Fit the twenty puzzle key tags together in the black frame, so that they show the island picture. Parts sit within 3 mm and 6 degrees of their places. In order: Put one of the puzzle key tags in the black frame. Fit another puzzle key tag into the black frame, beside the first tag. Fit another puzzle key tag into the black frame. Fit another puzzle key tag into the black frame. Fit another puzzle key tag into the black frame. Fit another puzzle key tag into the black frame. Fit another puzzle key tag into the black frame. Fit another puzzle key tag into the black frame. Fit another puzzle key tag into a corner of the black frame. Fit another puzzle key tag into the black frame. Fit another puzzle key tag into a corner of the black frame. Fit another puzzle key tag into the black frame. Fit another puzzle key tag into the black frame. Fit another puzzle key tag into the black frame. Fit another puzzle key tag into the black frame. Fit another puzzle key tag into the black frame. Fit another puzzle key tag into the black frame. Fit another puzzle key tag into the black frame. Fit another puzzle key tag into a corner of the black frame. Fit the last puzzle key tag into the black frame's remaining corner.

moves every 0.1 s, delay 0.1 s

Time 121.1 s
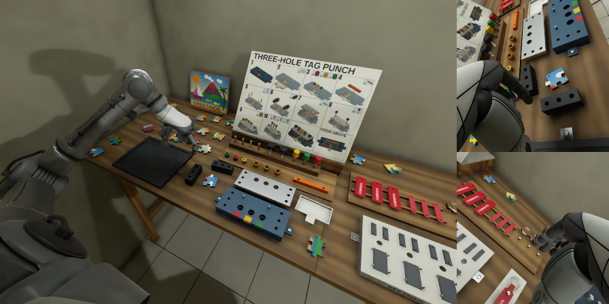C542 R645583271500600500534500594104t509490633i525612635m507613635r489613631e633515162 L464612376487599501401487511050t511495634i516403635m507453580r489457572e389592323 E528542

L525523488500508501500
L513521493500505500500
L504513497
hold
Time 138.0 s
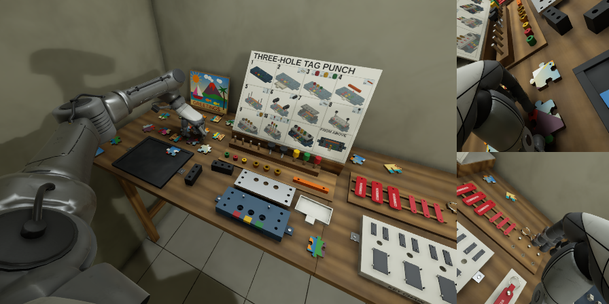C542 R645583271500600500534500594104t509490633i525612635m507613635r489613631e633515162 L466633419500600500406500534021t515476622i517425624m507453580r489456571e416567351 E528542

L499497499t501494499i501505498m500500496
L499493499r500500497
L499488499i501505499m500500497r500500497
L500484499t501493499i501506499m500500497r500500497e500490501
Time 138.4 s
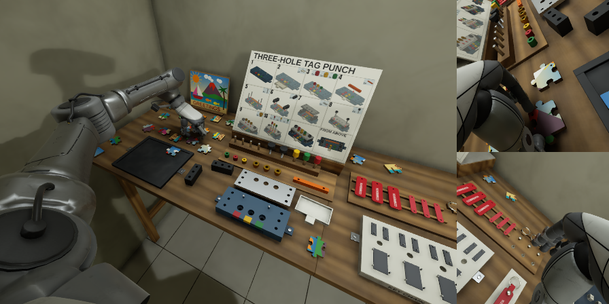C542 R645583271500600500534500594104t509490633i525612635m507613635r489613631e633515162 L466632419500600500406500534020t515476622i518426623m507453576r489456568e416567350 E528542

L500484498t501492498i501507498m500500497r500499497
L500486498t501492498i501509497m500500497
L499492499t501491498i501510497m500500497r500499498
Lt501490498r500499497
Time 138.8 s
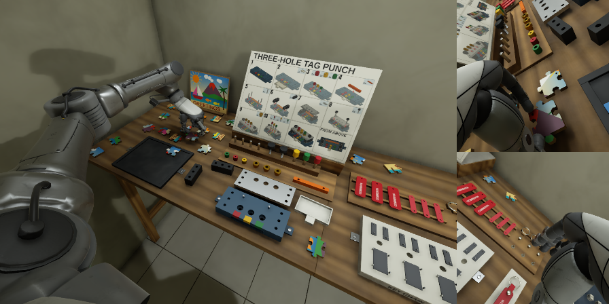C542 R645583271500600500534500594104t509490633i525612635m507613635r489613631e633515162 L466626419500600500406500534020t515475622i517425624m507453572r489455564e415563351 E528542

Lt501489498i502511496m500499498
hold
L499499498500499500500t501489497m500499498r500499498
L494499492500490500500
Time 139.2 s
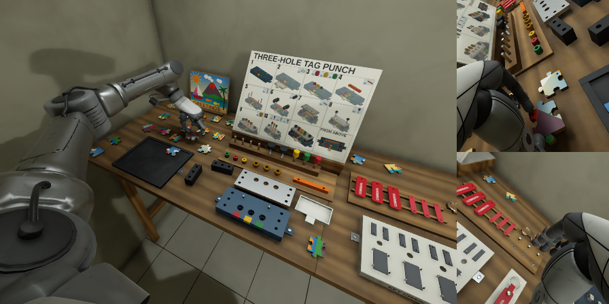C542 R645583271500600500534500594104t509490633i525612635m507613635r489613631e633515162 L466626419500600500406500534020t515475623i518426624m507452570r489454562e415563351 E528542

L487499486499480500500
L480499480499472500500
L478498476499467499500
L478498474499465499500e451471465
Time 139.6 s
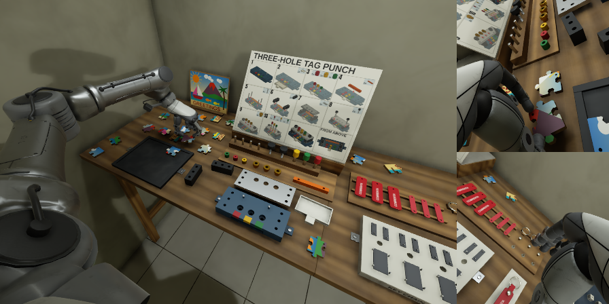C542 R645583271500600500534500594104t509490633i525612635m507613635r489613631e633515162 L460626413499600499400499504020t515475622i518426624m507452568r489454560e401560343 E528542

L478498475499465499500
L478499475499465498500
L478499475499465498500
L479500476499466498500
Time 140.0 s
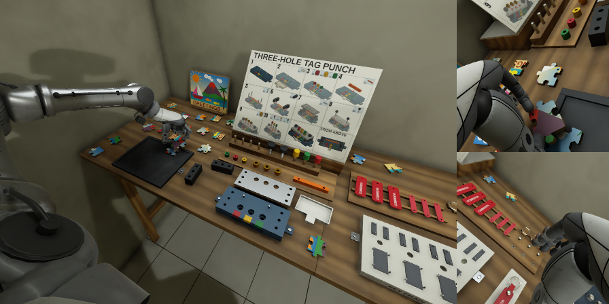C542 R645583271500600500534500594104t509490633i525612635m507613635r489613631e633515162 L451625404501600497411500455020t515475622i518426624m507452568r489454560e383546329 E528542

L480500477499468498500
L482502479499471498500
L484503481499474498500
L487505484499478499500
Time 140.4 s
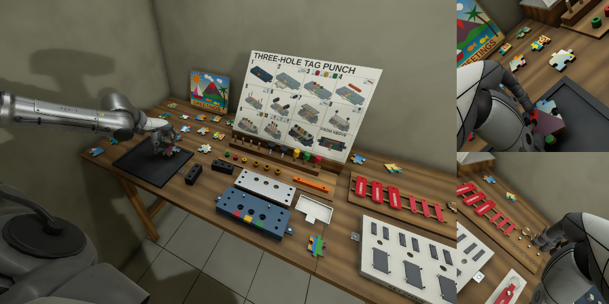C542 R645583271500600500534500594104t509490633i525612635m507613635r489613631e634515163 L443626395505600497439500421020t515475622i518426624m507452568r489454560e375536318 E528542

L490505487500483499500
L494503493501490499500
hold
hold
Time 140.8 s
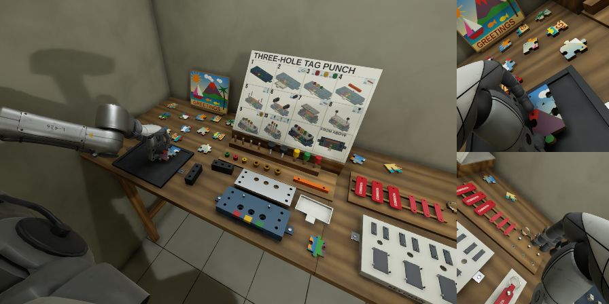C542 R645583271500600500534500594104t509490633i525612635m507613635r489613631e634515163 L440628391506600498457501410020t515475622i518426624m507452568r489454560e372534313 E528542

hold
L500500500499499499500
L500501500499499498500
L500501499
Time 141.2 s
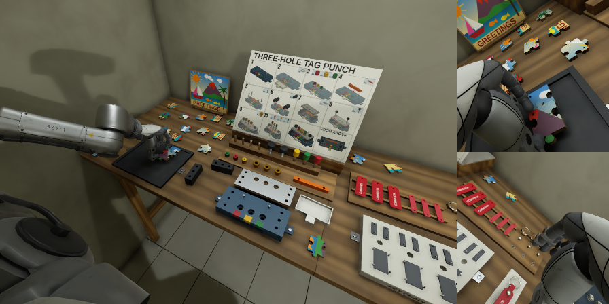C542 R645583271500600500534500594104t509490633i525612635m507613635r489613631e634515163 L440628391507600497457500410020t515475622i518426624m507452568r489454560e372534313 E528542

L500501499
L500501499
L500501499
L500501499
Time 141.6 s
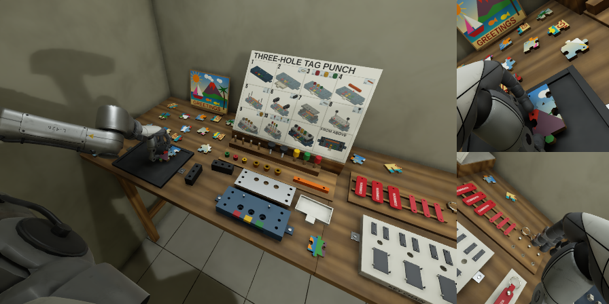C542 R645583271500600500534500594104t509490633i525612635m507613635r489613631e634515163 L440629391508600497457501410020t515475622i518426624m507452568r489454560e372535313 E528542

L500502499
L499501499
hold
hold
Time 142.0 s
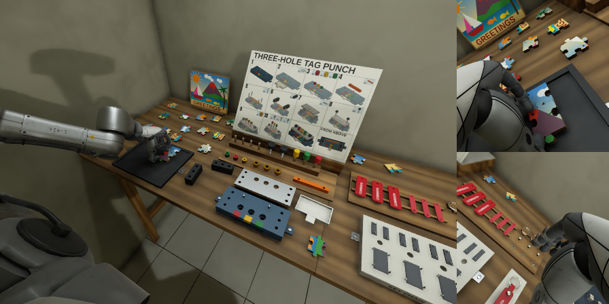C542 R645583271500600500534500594104t509490633i525612635m507613635r489613631e634515162 L440630391508600497457501410020t515475622i518426624m507452568r489454560e372535314 E528542

hold
L500500499
L500501499t502492498i501508497
Lt500497499i500503499
Lt500501500i500499500
hold
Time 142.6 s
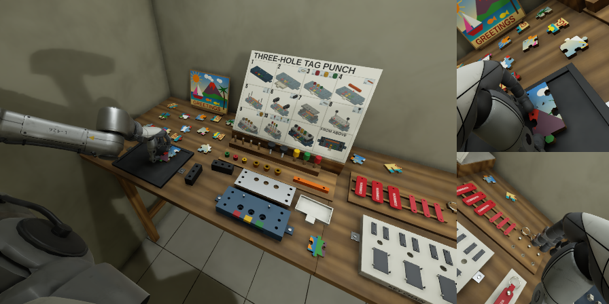C542 R645583271500600500534500594104t509490633i525612635m507613635r489613631e634515162 L440630391508600497457501410020t515475622i518425624m507452568r489454560e372536314 E528542

Lt500502500i500498500
Lt499503500i499496500m500501503r500501503
Lt500502500m500501507r500501506
Lm500502508r500501506
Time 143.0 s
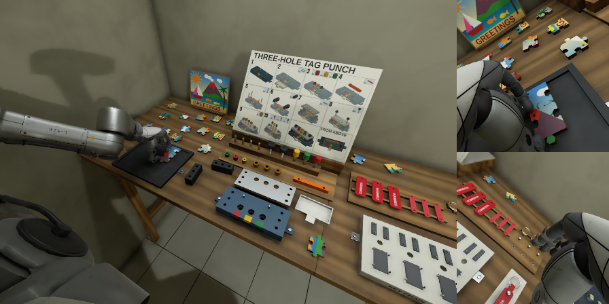C542 R645583271500600500534500594104t509490633i525612635m507613635r489613631e634515163 L440630391508600497457501410023t515477622i518423624m507452569r489454561e372536314 E528542

Lm500500507r500501506
L500496499m500500505r500501505
L500492499t500501500i500499500r500501504
L500486499t499504500i499496500
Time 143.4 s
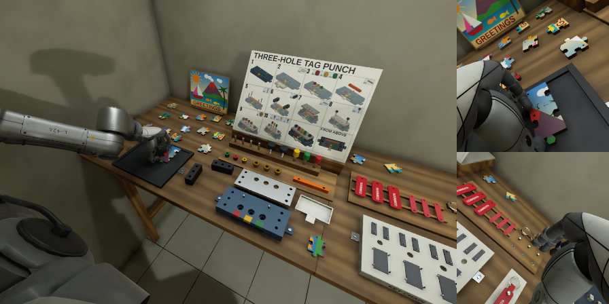C542 R645583271500600500534500594104t509490633i525612635m507613635r489613631e634515162 L440630391508600497457501410025t515478622i517421624m507453578r489456569e372535314 E528542

L500482498
L500482499
L499486499i500499500
L499492499
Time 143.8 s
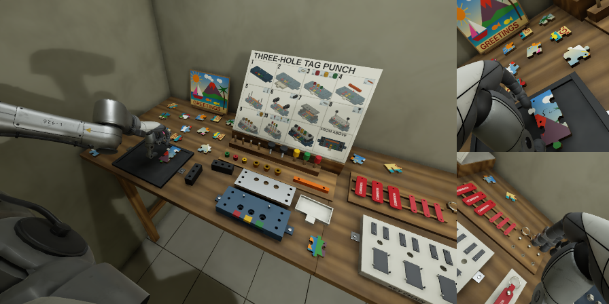C542 R645583271500600500534500594104t509490633i525612635m507613635r489613631e634515163 L440623391508600497457501410030t514481622i516417624m507453580r489456571e372531312 E528542

hold
hold
hold
L490500511500499501500
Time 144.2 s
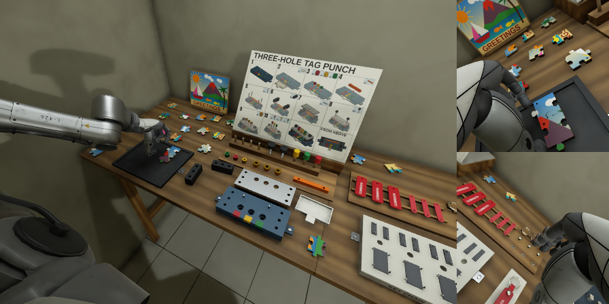C542 R645583271500600500534500594104t509490633i525612635m507613635r489613631e634515162 L440621391508600497457501410031t514482622i516417624m507453580r489456571e373529311 E528542

L479500525500498502500
L472501536501497502500
L468502541501497502500
L466501542501497502500
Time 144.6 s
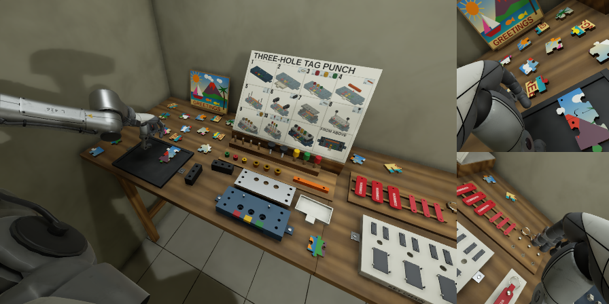C542 R645583271500600500534500594104t509490633i525612635m507613635r489613631e634515163 L431622402506600497460500408031t514482622i516417624m507453580r489456571e373532314 E528542

L466500542501497502500
L466500543502497503500
L466501543502497503500
L466501542502497503500e514520521
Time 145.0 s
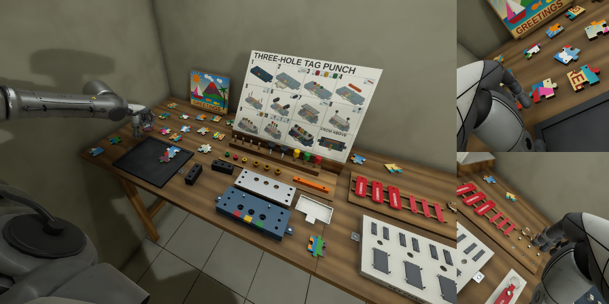C542 R645583271500600500534500594104t509490633i525612635m507613635r489613631e634515162 L417623421504600498464500407031t514482622i516417624m507453580r489456571e376539320 E528542

L468501540501497503500
L474500533501497503500
L481500523
L489498511
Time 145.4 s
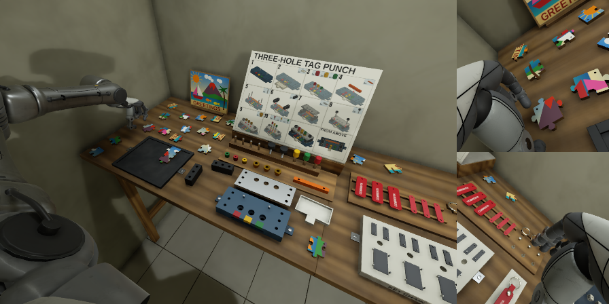C542 R645583271500600500534500594104t509490633i525612635m507613635r489613631e634515162 L406624436501600499467499406031t514482622i516417624m507453580r489456571e382548328 E528542

L496498503501499501500
hold
hold
L508508505
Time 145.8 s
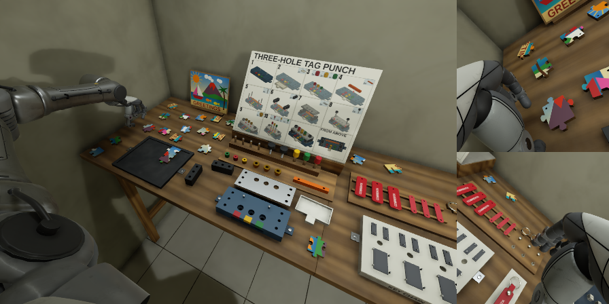C542 R645583271500600500534500594104t509490633i525612635m507613635r489613631e634515162 L404624438500600500468500405031t514482622i516417624m507453580r489456571e384550330 E528542

L514516509
L514519508
L507516504
L503511501
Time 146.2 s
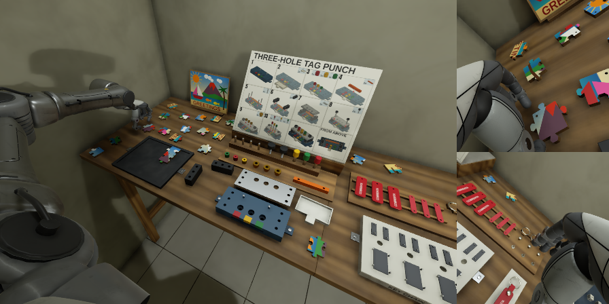C542 R645583271500600500534500594104t509490633i525612635m507613635r489613631e633515162 L408631441500600499468500405031t514482622i516417624m507453580r489456571e387555333 E528542

L500505499
L500502498
hold
hold
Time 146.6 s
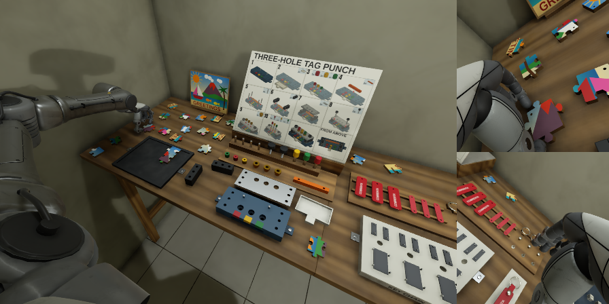C542 R645583271500600500534500594104t509490633i525612635m507613635r489613631e634515162 L409633441500600500468500405031t514482622i516417624m507453580r489456571e388557334 E528542

Lt500498500i500502499
Lt501495500i501505500
hold
Li501505500
Li500506500
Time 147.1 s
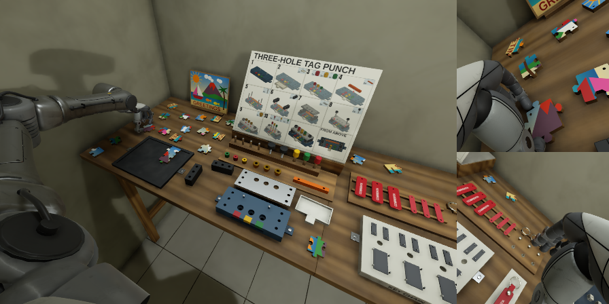C542 R645583271500600500534500594104t509490633i525612635m507613635r489613631e634515162 L409633441500600500468500405025t515478622i517421624m507453580r489456571e388557334 E528542

hold
Li500501500
Lt500496499i500503498
L500498499t501494499i501504498m500500497r500500498
L500496499i501505498r500500497
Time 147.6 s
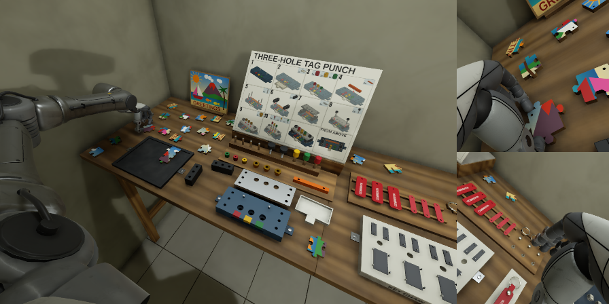C542 R645583271500600500534500594104t509490633i525612635m507613635r489613631e633515162 L409633441500600500468500405022t515477622i517425624m507453580r489456571e388557334 E528542

L500493499t500495499m500500496r500500497
L500488499t500494499i500506499m500500497r500500497
L500484499i501506499m500500497r500500497
L500483499t500492499i501507498m500500497r500500497
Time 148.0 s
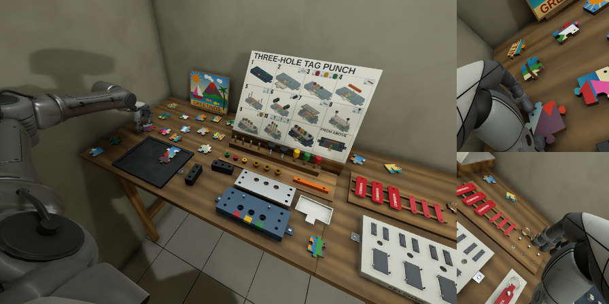C542 R645583271500600500534500594104t509490633i525612635m507613635r489613631e634515162 L409631441500600500468500405020t515476622i517426623m507453575r489456567e388556334 E528542

L500485499t500491498i501509497m500500497r500499497
L500491499t500490498i501510497m500500497
Lt501489497i502511496m500499497r500499498
Lt501489497r500499498
